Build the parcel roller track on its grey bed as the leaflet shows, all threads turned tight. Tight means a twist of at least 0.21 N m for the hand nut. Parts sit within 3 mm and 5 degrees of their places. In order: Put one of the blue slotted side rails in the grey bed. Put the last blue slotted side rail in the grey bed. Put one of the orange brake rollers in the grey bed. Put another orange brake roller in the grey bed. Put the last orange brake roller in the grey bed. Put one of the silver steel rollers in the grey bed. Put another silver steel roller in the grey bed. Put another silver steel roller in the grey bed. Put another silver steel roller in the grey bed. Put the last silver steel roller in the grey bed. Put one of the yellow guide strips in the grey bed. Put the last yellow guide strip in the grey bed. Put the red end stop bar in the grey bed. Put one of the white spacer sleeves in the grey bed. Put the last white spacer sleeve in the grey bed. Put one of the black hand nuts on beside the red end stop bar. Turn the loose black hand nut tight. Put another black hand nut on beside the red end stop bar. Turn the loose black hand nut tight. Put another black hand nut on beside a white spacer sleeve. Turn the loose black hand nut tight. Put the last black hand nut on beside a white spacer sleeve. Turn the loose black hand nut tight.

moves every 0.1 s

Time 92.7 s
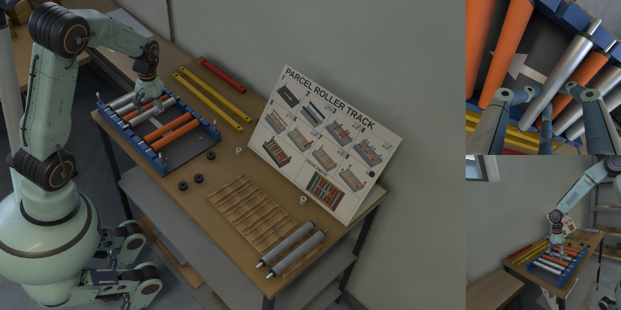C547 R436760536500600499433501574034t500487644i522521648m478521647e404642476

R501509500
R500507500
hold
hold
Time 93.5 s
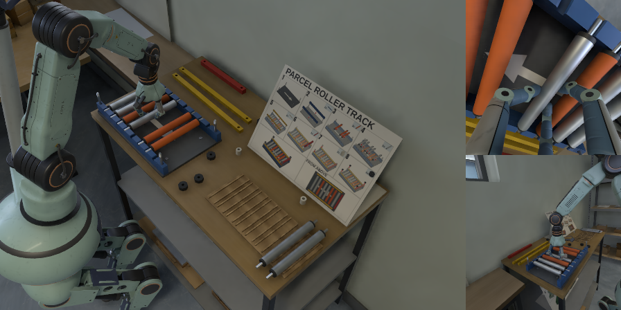C547 R436763535500600499433501574034t500487645i522522648m478522647e405643478

R497500502t500499500i501500500m499500500
R495500505t500497500i503501500m497501500
R494500506t500497499i505503500m495503500
R496500505
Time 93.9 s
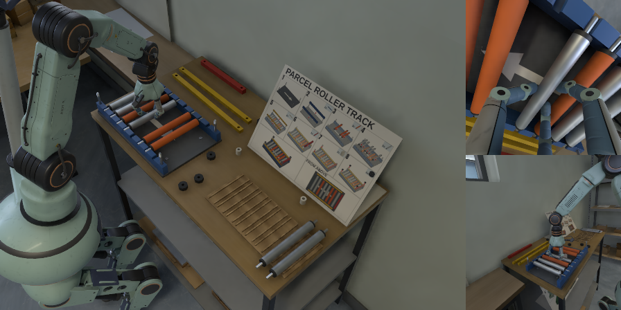C547 R435762537500600499433501574036t500480646i523518647m477518647e405643478

hold
Rt500502499i506507501m495507501
Rt500503499i506508501m494509501
R498500503i506510501m494510501
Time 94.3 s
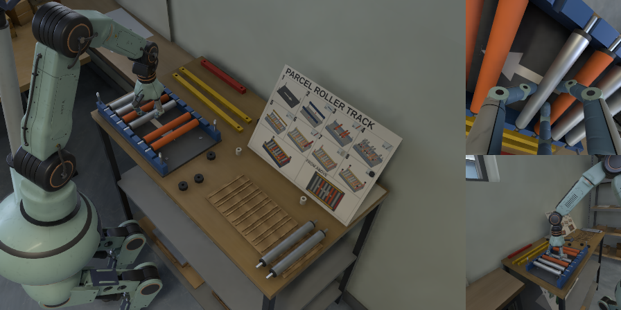C547 R435762537500600499433501574039t500480645i525519647m476518647e405643478

R498495503i506510501m493511501
R499488501t500503499i506511501m494511501
R505480494t500503499i505511501m495511501
R515476483t500501499m495509500
